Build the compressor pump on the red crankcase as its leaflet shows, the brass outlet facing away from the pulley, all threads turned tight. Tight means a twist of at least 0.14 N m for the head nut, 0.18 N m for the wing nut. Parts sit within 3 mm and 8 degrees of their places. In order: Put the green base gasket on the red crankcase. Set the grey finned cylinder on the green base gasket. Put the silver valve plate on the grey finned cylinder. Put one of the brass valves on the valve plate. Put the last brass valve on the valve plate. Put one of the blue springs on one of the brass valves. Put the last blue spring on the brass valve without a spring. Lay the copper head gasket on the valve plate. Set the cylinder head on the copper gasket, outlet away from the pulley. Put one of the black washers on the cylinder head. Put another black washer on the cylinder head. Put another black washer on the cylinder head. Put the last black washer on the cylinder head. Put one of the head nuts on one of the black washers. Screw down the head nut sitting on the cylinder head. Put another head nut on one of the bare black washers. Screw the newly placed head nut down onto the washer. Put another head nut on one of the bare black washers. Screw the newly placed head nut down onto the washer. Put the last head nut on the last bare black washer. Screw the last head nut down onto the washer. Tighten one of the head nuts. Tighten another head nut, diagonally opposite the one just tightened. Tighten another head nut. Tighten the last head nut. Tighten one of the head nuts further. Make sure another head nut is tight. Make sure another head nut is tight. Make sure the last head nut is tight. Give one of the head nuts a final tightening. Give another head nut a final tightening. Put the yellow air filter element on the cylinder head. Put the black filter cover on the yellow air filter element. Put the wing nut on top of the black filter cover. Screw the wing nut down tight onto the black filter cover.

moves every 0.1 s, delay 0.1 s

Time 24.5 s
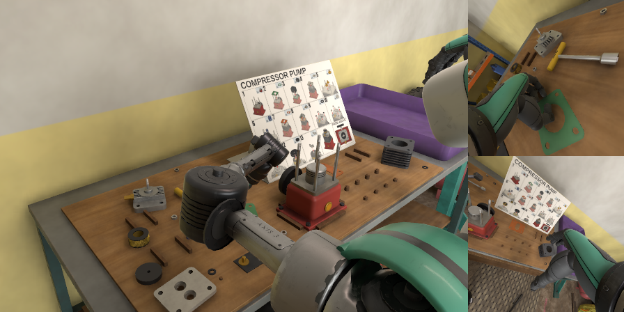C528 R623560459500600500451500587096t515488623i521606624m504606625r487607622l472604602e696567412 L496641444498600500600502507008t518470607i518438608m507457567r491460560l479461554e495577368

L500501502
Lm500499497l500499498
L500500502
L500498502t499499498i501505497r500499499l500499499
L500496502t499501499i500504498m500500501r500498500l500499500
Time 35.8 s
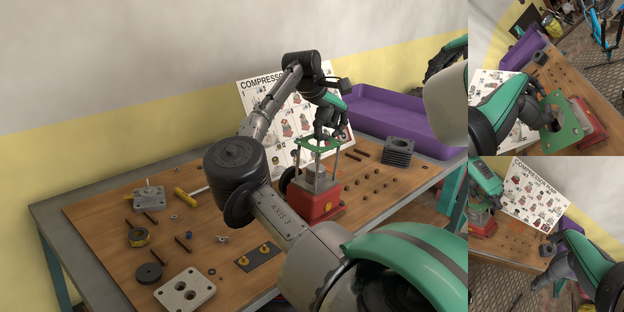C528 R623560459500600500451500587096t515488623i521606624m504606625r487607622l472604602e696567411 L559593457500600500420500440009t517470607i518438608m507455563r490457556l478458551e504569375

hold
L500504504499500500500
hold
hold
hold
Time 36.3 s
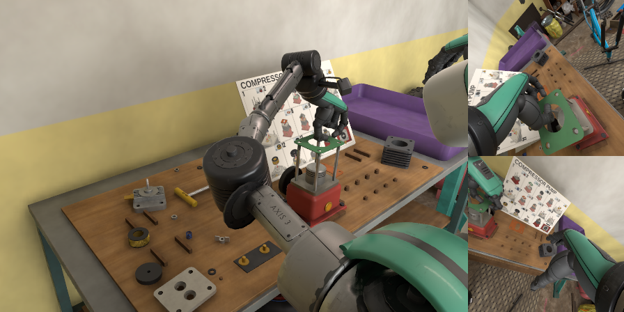C528 R623560459500600500451500587096t515488623i521606624m504606625r487607622l472604602e696567411 L559594457500600500420500440009t517470607i518438608m507455563r490457556l478458551e504569375

hold
hold
L501503504
L501501504
L500500504500499501500
L500498504
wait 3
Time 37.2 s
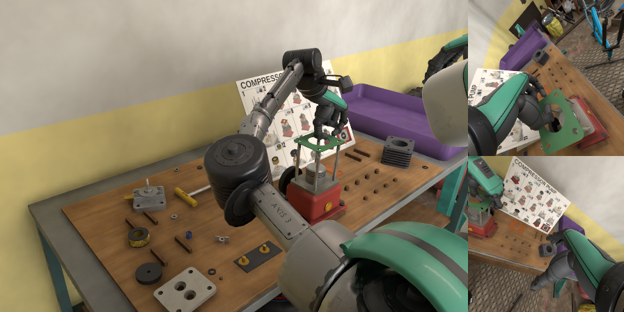C528 R623560459500600500451500587096t515488623i521606624m504606625r487607622l472604602e696567411 L559593457499600500420500439009t517470607i518438608m507455563r490457556l478458551e505569375

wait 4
L501501502
L501501502500501500500
hold
L501503502
L500503503500499500500
L499503503
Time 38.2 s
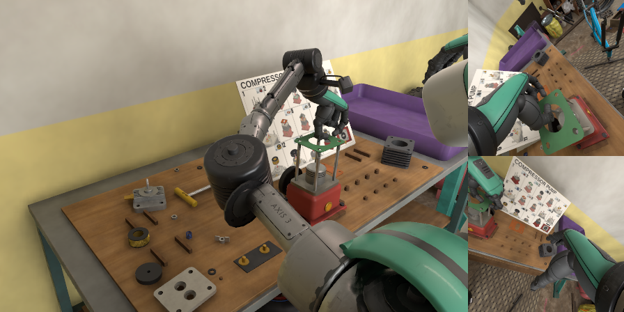C528 R623560459500600500451500587096t515488623i521606624m504606625r487607622l472604602e696567411 L559593457499600500420500440009t517470607i518438608m507455563r490457556l478458551e504569375

L500503502500500500500
L501503501500502500500
L501502502500501500500
L501503502499499500500
L501503503499499500500
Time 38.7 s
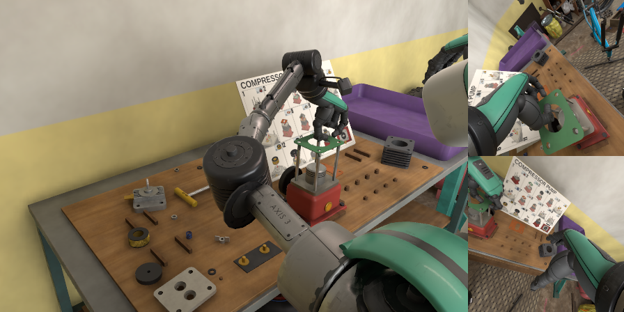C528 R623560459500600500451500587096t515488623i521606624m504606625r487607622l472604602e696567411 L559593457499600500420500440009t517470607i518438608m507455563r490457556l478458551e504569375

L502504503500502500500
L501504503500502500500
L500504503500500500500
L500504503
hold
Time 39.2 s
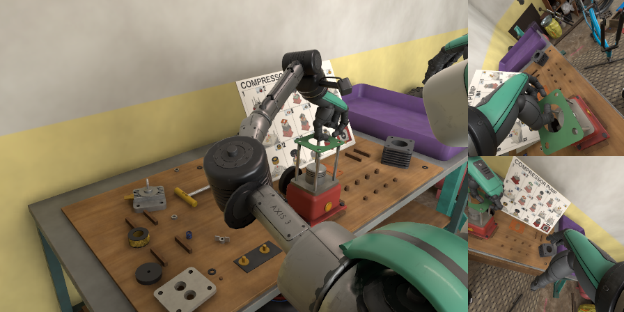C528 R623560459500600500451500587096t515488623i521606624m504606625r487607622l472604602e696567411 L559593457500600501420500440009t517470606i518438608m507455563r490457556l478458551e504570375

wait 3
L500501503499499500500
L499499503
hold
L500499502
hold
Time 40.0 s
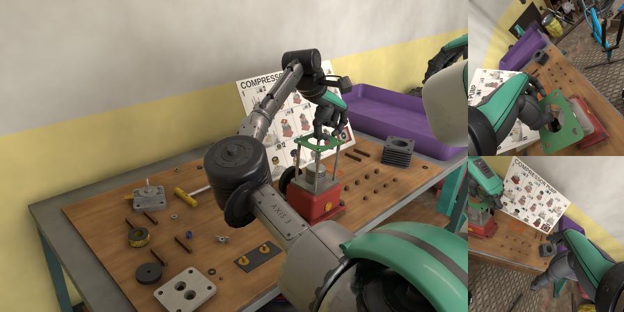C528 R623560459500600500451500587096t515488623i521606624m504606625r487607622l472604602e696567411 L559593457500600500420500440009t517470607i518438608m507455563r490457556l478458551e504569375

hold
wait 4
L501501502501500500500
L501502502
L500503503e490498494
L500503504500499500500
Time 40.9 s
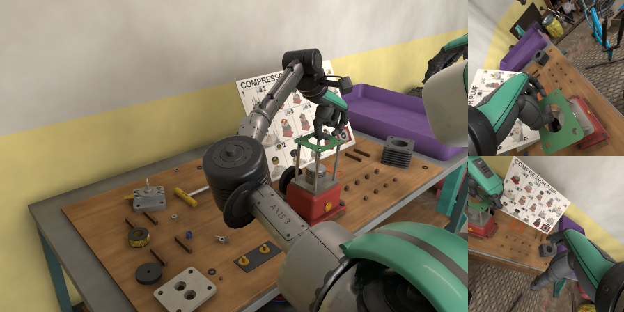C528 R623560459500600500451500587096t515488623i521606624m504606625r487607622l472604602e696567412 L559593457500600501420500440009t517470607i518438608m507455563r490457556l478458551e504569375

L499503504500498500500
L500502502500500500500
L501502500500503500500
L501503501499501500500
L501503502499498500500
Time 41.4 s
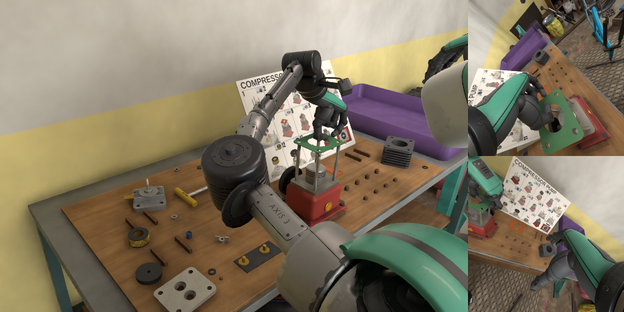C528 R623560459500600500451500587096t515488623i521606624m504606625r487607622l472604602e696567412 L559593457500600502420501441009t517470607i518438608m507455563r490457556l478458551e503569375

L501504503500499500500
L502504503500502500500
L501505503
L500505503499500500500
hold
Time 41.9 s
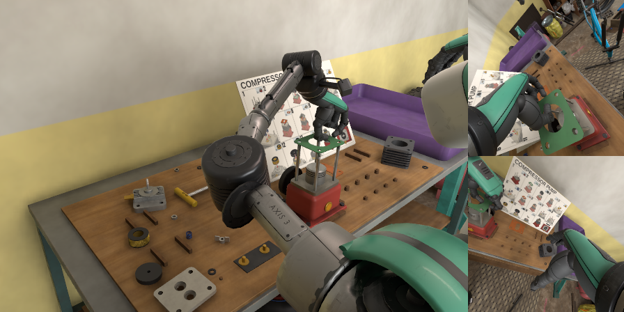C528 R623560459500600500451500587096t515488623i521606624m504606625r487607622l472604602e696567412 L559593457500600501420501441009t517470606i518438608m507455563r490457556l478458551e504569375

hold
hold
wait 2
L500502503500499501500
L500500503
L499499503
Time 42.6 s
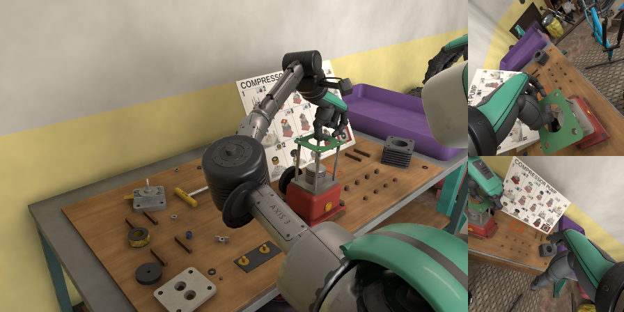C528 R623560459500600500451500587096t515488623i521606624m504606625r487607622l472604602e696567412 L559593457499600501420500439009t517470607i518438608m507455563r490457556l478458551e504569375

hold
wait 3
L501502503
hold
hold
hold
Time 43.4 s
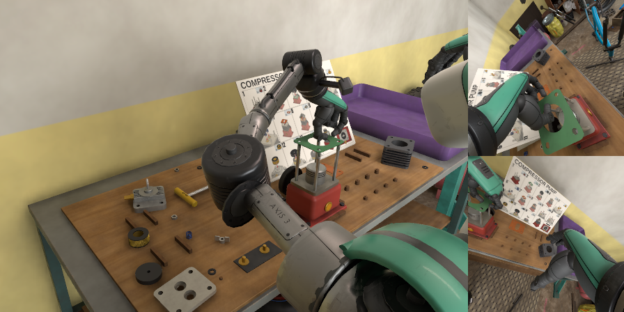C528 R623560459500600500451500587096t515488623i521606624m504606625r487607622l472604602e696567412 L559593457499600501421500439009t517470607i518438608m507455563r490457556l478458551e504569375

L501501501
L502501500500501500500
L501502500
L501503501
L500503503500499500500
L500503503
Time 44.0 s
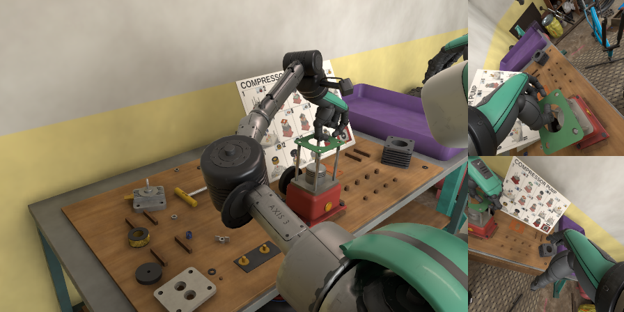C528 R623560459500600500451500587096t515488623i521606624m504606625r487607622l472604602e696567412 L559593456499600501420500440009t517470607i518438608m507455563r490457556l478458551e503569374

L500503502500500500500
L501503502500501500500
hold
L501502502500500500500
L501502502
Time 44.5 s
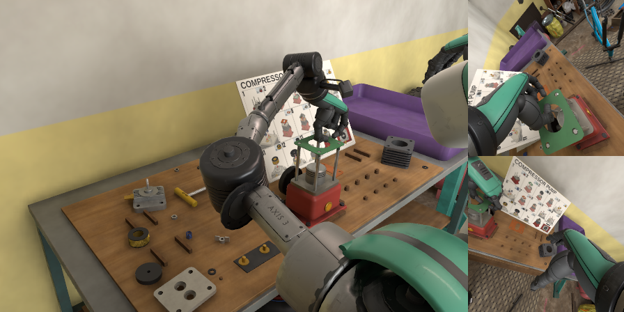C528 R623560459500600500451500587096t515488623i521606624m504606625r487607622l472604602e696567412 L559594456499600502420501440009t517470607i518438608m507455563r490457556l478458551e503569374

L501503502500501500500
hold
L500503503500500500500
hold
hold
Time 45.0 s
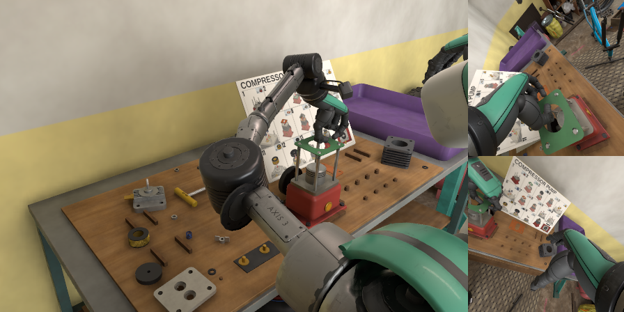C528 R623560459500600500451500587096t515488623i521606624m504606625r487607622l472604602e696567412 L559595456499600502420501440009t517470607i518438608m507455563r490457556l478458551e503570374

Lt498498497
hold
hold
L501504502
L501506502
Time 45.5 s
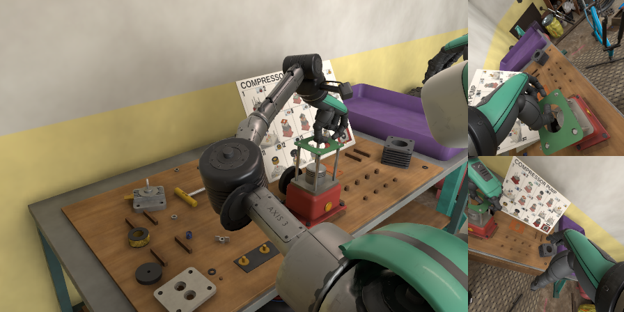C528 R623560459500600500451500587096t515488623i521606624m504606625r487607622l472604602e696567412 L559595456499600502420501440009t517470606i518438608m507455563r490457556l478458551e503570374

L500506502
hold
Lt499500499i501505498m500500501
Lm500501502r500500501l501501501
Lr500501502l501501502
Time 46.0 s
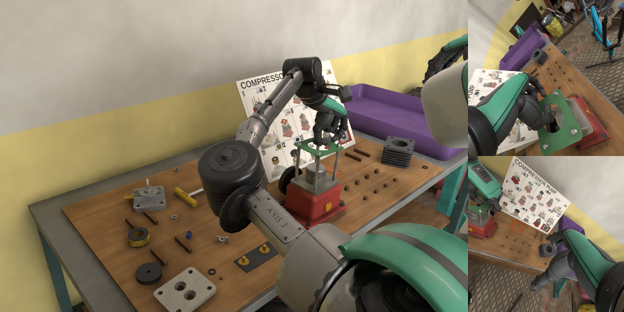C528 R623560459500600500451500587096t515488623i521606624m504606625r487607622l472604602e696567412 L559596456499600502420501440009t517471606i518438608m507455564r490457557l478459551e502571374

Lm500500502
Lt499499500i500502499m500500501r499500500l500499500
Lt500499500i500499500m500500499r500499499l500500499
Lt500501500l500500499
Lt500502500i500498500r500500499l500500499
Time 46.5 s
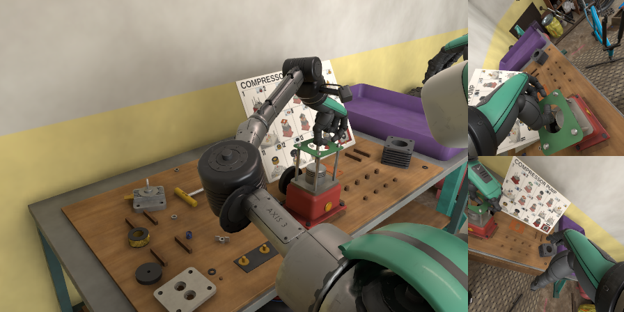C528 R623560459500600500451500587096t515488623i521606624m504606625r487607622l472604602e696567412 L559596456499600502420501440009t517471606i518438608m507456564r490457557l478459552e502571374

Lt499504500i499495500m500500501r500501501l500500501
Lt500506500i499492499m500501505l501502503
Lt500504500m500501507r500503504l501502505
Lt500501500m500500506r500501506
Li500499500m500500505
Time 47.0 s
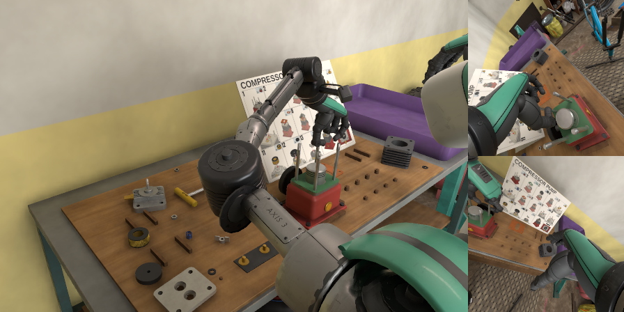C528 R623560459500600500451500587096t515488623i521606624m504606625r487607622l472604602e696567412 L559596456499600502420501440019t517477606i517430607m507457571r490460562l479461556e502571374

Lr500499503l500500502
Lr500500502
Ll500500502
L501500503r500500502l500500502
L501497503r500500501
L501492502
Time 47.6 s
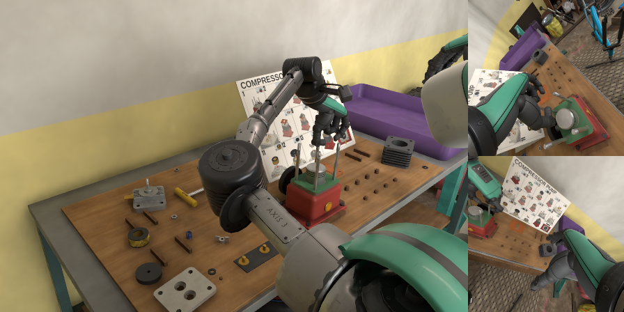C528 R623560459500600500451500587096t515488623i521606624m504606625r487607622l472604602e696567412 L559596456499600502420501440018t517476606i517430607m507457574r490459566l478461560e503570374

L500487502
L500487502
L501490502
L501494502
hold
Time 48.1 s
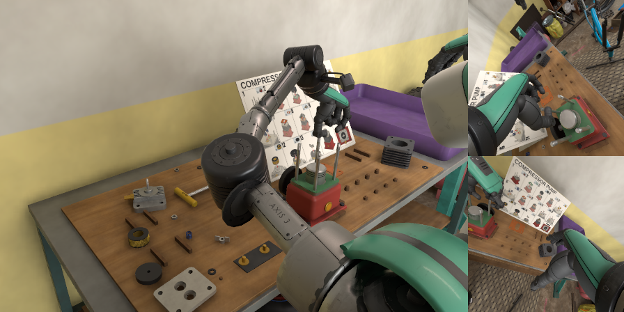C528 R623560459500600500451500587096t515488623i521606624m504606625r487607622l472604602e696567412 L559590456499600502420501440018t517476606i517430607m507457574r490459566l478461560e504568375

L500500503
hold
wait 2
L496500498499499500500
L490499492499498500500
L479497483500496500500e468499477
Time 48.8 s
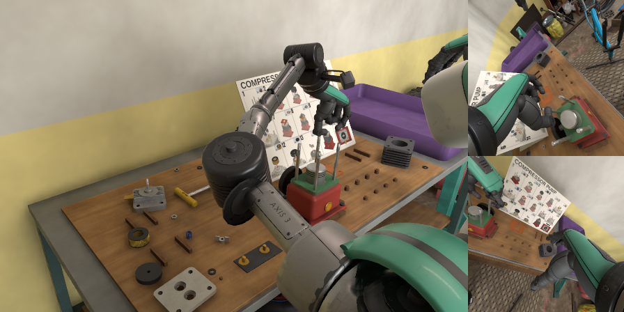C528 R623560459500600500451500587096t515488623i521606624m504606625r487607622l472604602e696567412 L558589455499600502420500439018t517476606i517430607m507457574r490459566l478461560e502568373

R500501502 L470495475500494500500e460499468
L463493468500493500500e456500460
L460492464499493499500e458502457
L458492462499493499500e460501452
L458492462498492500500e464504450
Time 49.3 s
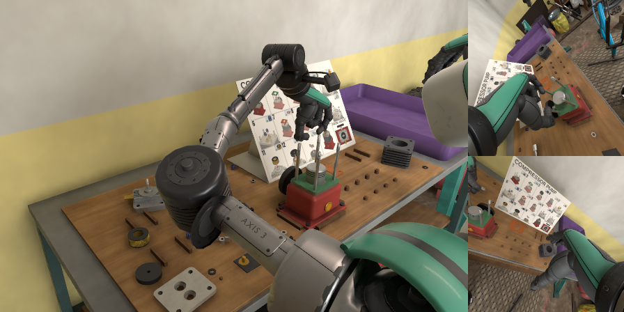C528 R623560459500600500451500587096t515488623i521606624m504606625r487607622l472604602e696567412 L541586440500600502427501431018t517476606i517430607m507457574r490459566l478461560e484568356

L459492463499492500500e469504450
L459492463499492500500e473504448
L458491462499493500500e477501446
L458491462498492500500
L458491462498492500500
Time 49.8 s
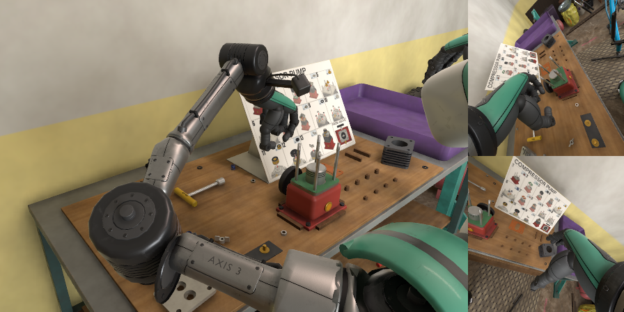C528 R623560459500600500451500587096t515488623i521606624m504606625r487607622l472604602e696567412 L520581420499600502438501422018t517476606i517430607m507457574r490459566l478461560e472568333

L458492463499492500500
L458492463499493500500
L458491462499493499500
L458491462498493499500
L458491462499492500500
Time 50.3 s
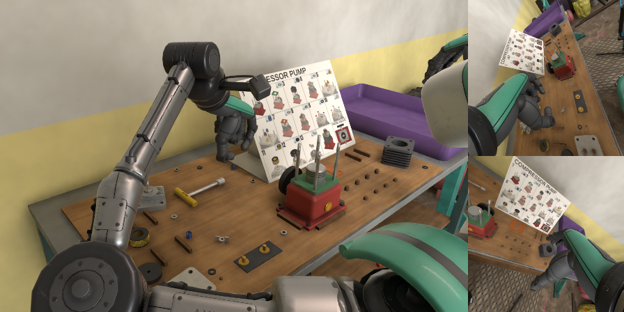C528 R623560459500600500451500587096t515488623i521606624m504606625r487607622l472604602e696567412 L499576400500600501449501414018t517476606i517430607m507457574r490459566l478461560e469571310

L458491463499492500500
L459491463499492500500
L461492465499493500500
L466493469499494500500
L475495478499496500500
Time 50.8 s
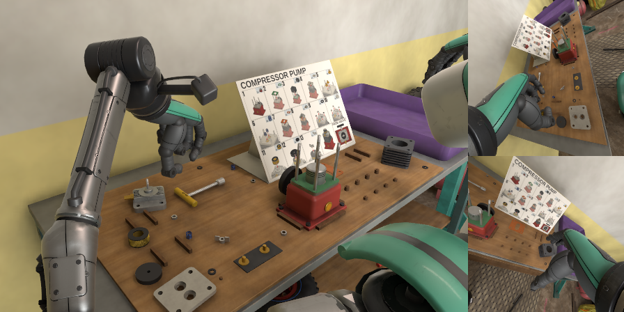C528 R623560459500600500451500587096t515488623i521606624m504606625r487607622l472604602e696567412 L478572381500600501461501408018t517476606i517430607m507457574r490459566l478461560e472572293

L484497487499497500500
L492499496
hold
hold
L501501502
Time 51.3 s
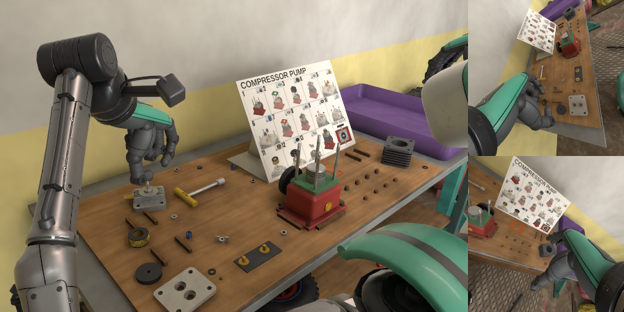C528 R623560459500600500451500587096t515488623i521606624m504606625r487607622l472604602e696567412 L472571375500600500464500407018t517476606i517430607m507457574r490459566l478461560e472572290

hold
hold
R498502502499500501500
R495503502498500503500
R490504502497500505500
R486505503495500508500
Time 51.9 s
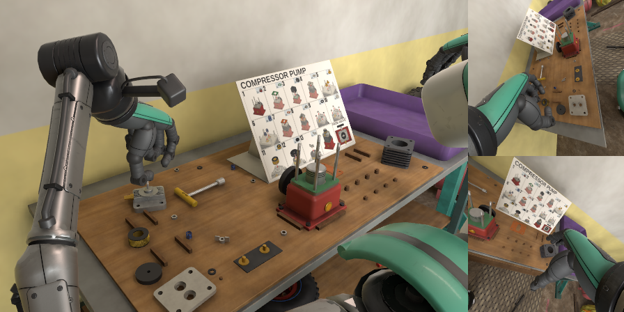C528 R621560459496600498451500587096t515488623i521606624m504606625r487607622l472604602e695567412 L472571375500600500464500407018t517476606i517430607m507457574r490459566l478461560e473572290

R482505503494500510500
R477506503492500512500
R473505502490501515500
R470505502488502517500
R469503502486503519500
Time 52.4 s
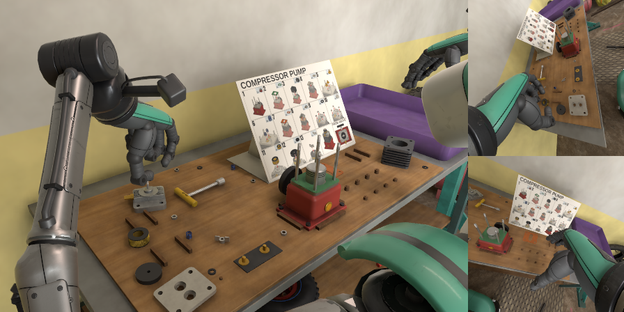C528 R608562459474595483452503588096t515488623i521606624m504606625r487607622l472604602e694567414 L472571375500600500464500407018t517476606i517430607m507457574r490459566l478461560e472572290

R466502502483504521500e495497504
R464500503480505524500e496498504
R464497505477507525500e496499504
R465495508474509527500e495500505
R466491513471512528500e495500505
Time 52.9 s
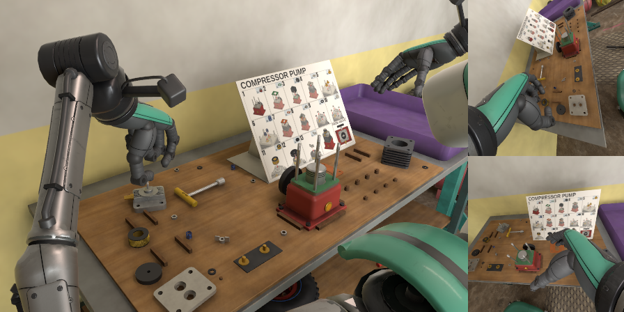C528 R588560459438566458457517589096t515488623i521606624m504606625r487607622l472604602e692567416 L472571375500600500464500407018t517476606i517430607m507457574r490459566l478461560e473572290

R468490519469514529500e495501505
R473489525467516529500e495501505
R478489530467518529500e495501504
R484489534469519528500e498502502
R490491534472520527500e499502500
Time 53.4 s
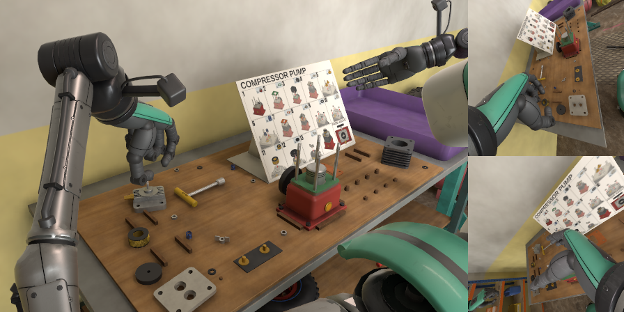C528 R573551471408502461466546582096t515488623i521606624m504606625r487607622l472604602e690568419 L472571375500600500464500407018t517476606i517430607m507457574r490459566l478461560e473572290

R496490531476520526500e502502497
R501489526480519527500e503502496
R506488521482518528500e504502495
R512488517483515530500e506502495
R516487512484512532500e505501494
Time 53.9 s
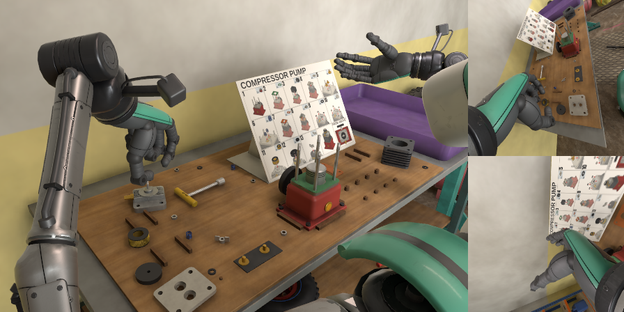C528 R574542483413450498465558573096t515488623i521606624m504606625r487607622l472604602e691570417 L472571375500600500464500407018t517476606i517430607m507457574r490459566l478461560e473571290

R520487506485508535500e505501495
R523485501486504538500e505500496
R523481494486498543500e502498498 Le503500491
R524477491483493546500e498496502
R522475490480488549500e493493506 Le503501492
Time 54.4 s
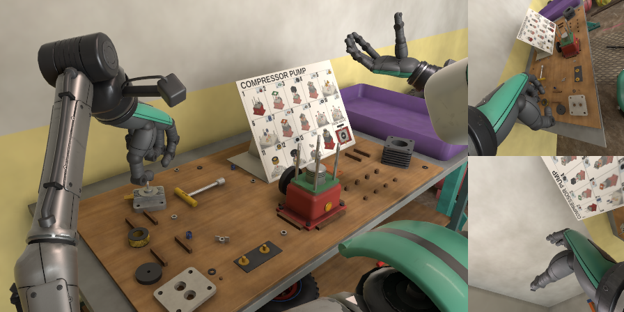C528 R586530482464409521431541560096t515488623i521606624m504606625r487607622l472604602e693571415 L472571375500600500464500407018t517476606i517430607m507457574r490459566l478461560e473571290

R519475491479483552500e488490511
R517479497477481554500e482486516 Le502502493
R517488507475483555500e477483518
R516501518472488553500e472480520
R513515524470494549500e468479519 Le503500493
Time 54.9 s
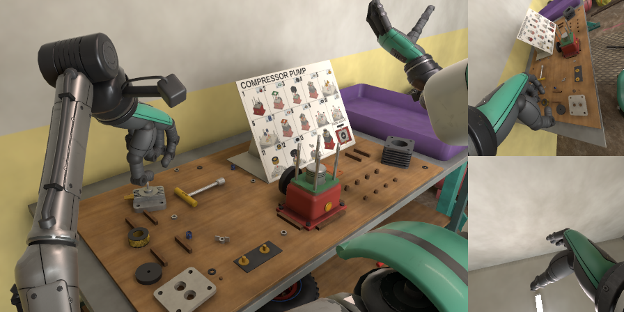C528 R598522483535427559407480531096t515488623i521606624m504606625r487607622l472604602e685565422 L472571375500600500465500406018t517476606i517430607m507457574r490459566l478461560e472572291

R510524523470500544500e468476518
R508532516470505538500e466477516
R506534510471509531500e469479513
R504531505471511523500e470480510
R504524503471512515500e475481507
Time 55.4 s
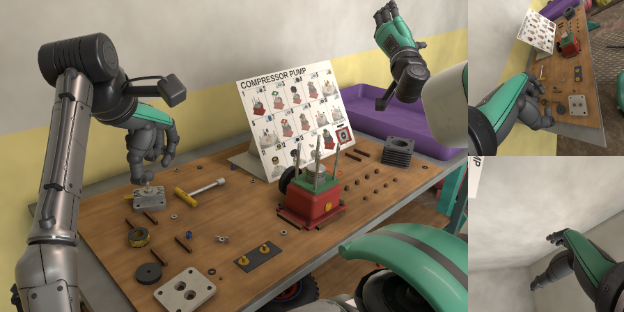C528 R603538490568495573435450557096t515488623i521606624m504606625r487607622l472604602e672556428 L472571375500600500464500407018t517476606i517430607m507457574r490459566l478461560e473571290

R505515501470510507500e479483504
R506506501469505501500
R509500501469501498500
R513494502470497498500
R518492502471493501500
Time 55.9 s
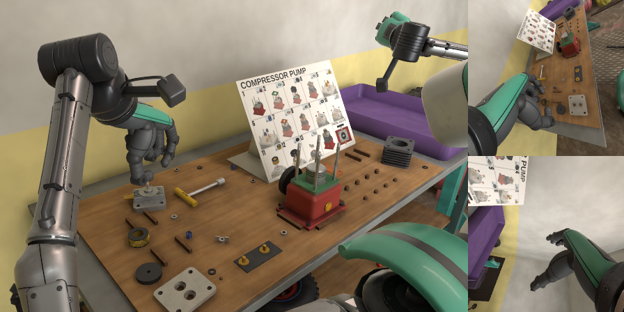C528 R607542489574532559442486580096t515488623i521606624m504606625r487607622l472604602e668550428 L472571375500600500464500407018t517476606i517430607m507457574r490459566l478461560e473571290

R523491502472490505500
R526494501475488509500
R524499501478487513500
R520507499480488517500
R514514498482490519500
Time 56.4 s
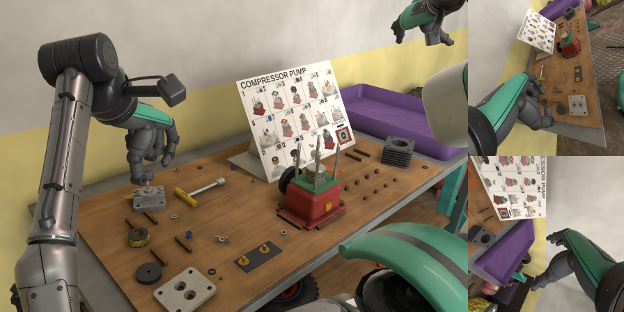C528 R618541488554566552427507568096t515488623i521606624m504606625r487607622l472604602e677553424 L472571375500600500464500407018t517476606i517430607m507457574r490459566l478461560e473571290

R508521495482493520500
R503525493482496519500
R500528492482498518500e513509493
R498528491483500517500e512508493
R497525489484501516500e510507494
